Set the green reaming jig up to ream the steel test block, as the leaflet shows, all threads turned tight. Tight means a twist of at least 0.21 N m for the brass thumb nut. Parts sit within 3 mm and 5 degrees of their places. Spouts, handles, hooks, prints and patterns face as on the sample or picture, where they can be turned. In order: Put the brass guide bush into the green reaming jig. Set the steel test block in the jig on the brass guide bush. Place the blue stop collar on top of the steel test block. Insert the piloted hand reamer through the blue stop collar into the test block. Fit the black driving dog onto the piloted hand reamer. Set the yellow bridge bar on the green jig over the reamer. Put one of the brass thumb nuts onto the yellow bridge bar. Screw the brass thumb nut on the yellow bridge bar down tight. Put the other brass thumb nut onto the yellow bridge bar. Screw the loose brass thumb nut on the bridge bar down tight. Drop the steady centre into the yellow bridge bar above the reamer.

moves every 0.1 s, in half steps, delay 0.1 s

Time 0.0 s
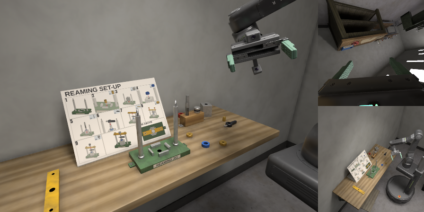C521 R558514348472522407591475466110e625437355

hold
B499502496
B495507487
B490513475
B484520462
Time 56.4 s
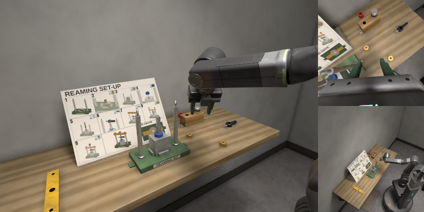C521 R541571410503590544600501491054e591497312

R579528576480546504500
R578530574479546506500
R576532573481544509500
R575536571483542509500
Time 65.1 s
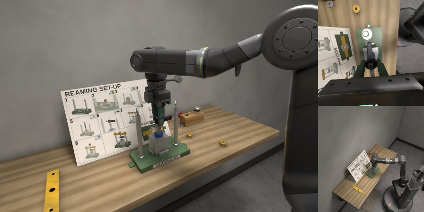C521 R497573396500600500549500413033e563502332

R502516501
hold
R502502499
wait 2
R502488499
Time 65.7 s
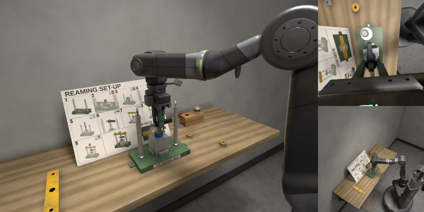C521 R497576396501600500549500413033e562502332

R502476499
R502478501
hold
hold
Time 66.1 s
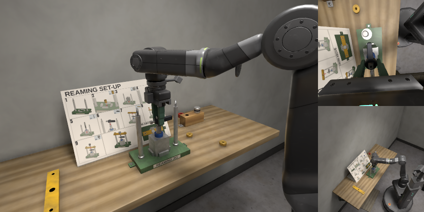C521 R497573396500600500549500413033e563502332

R502498499
R502496499
R502484499498500499500
R502472499497500497500
R501468498497500497500
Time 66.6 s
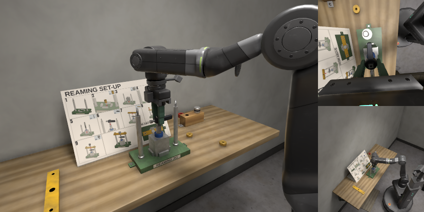C521 R497572396501600500549499413033e563502332

R501472498497500497500
R502484501499500498500
hold
R502500499
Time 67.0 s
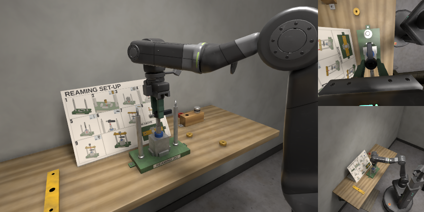C521 R497567396503600497549496413033e561503333

R501500498
R501500498
R503498497
R505498497
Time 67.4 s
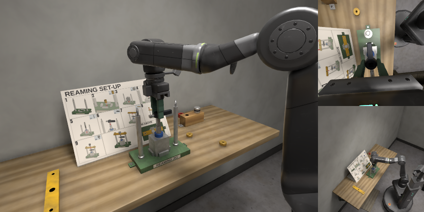C521 R497567396503600498549496413033e561503333

R504500499
R502508501
R500516500
R500520500
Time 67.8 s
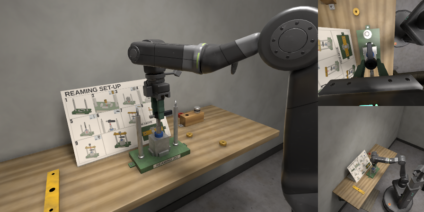C521 R497568396503600498549496413033e562503333

R502520501
R502518499
R502518499
R502520499
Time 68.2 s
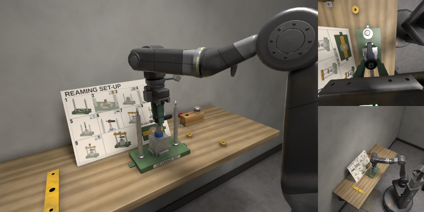C521 R497573396503600498549496413033e561503333

R502518501
R502510501
R502502499
hold
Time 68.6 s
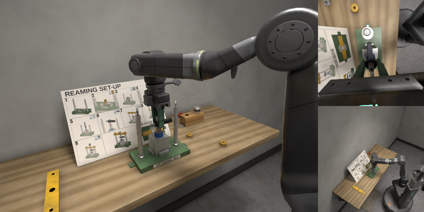C521 R497576396503600498549497413033e561503333

hold
R502500499
R502498499500500500515
hold
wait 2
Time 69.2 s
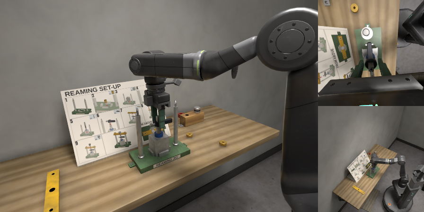C521 R497576396503600498549497413048e561503333

hold
hold
R500482500
R500462500500498500510
R497444497500496500500
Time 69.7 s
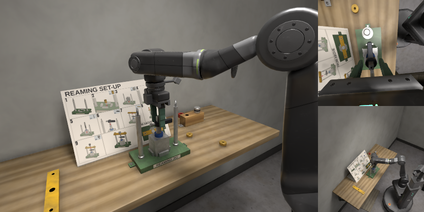C521 R497573396503600498549497413048e561503333

R488436492500490500500
R468436482500482500500
R447440469500474500500
R431452458500468500500
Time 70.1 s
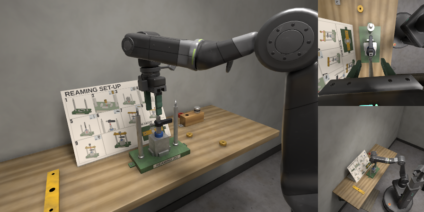C521 R492560393503600498558497418058e560503333

R424466454499464502500
R422486455499462502500
R423504458499462502500
R427522459499464502500
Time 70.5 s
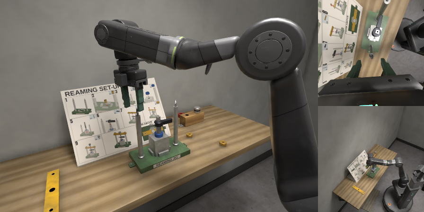C521 R475554384503600499578497437058e550506332

R432532463499464502500
R437540466499464502500
R441546468499464502500
R441548468501464502500
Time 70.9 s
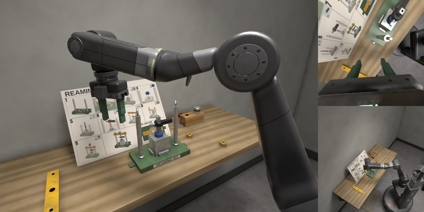C521 R460562376503600500592498461058e540511331

R441546468499464502500
R440546469499462502500
R440548469499462502500
R439548467499464502500
